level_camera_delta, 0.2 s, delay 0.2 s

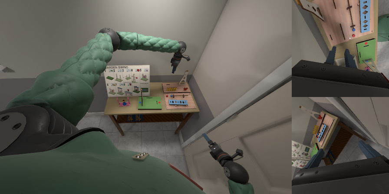R 429 702 171, 4 57 82, 69 58 -43, 110. L 255 556 736, 0 100 -1, -49 -1 -87, 28. Base. Head 23 52. Camera 817, 0 79 61, 100 0 0

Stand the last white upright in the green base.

R501500500 L592503543501465500500 B500500500 E499500
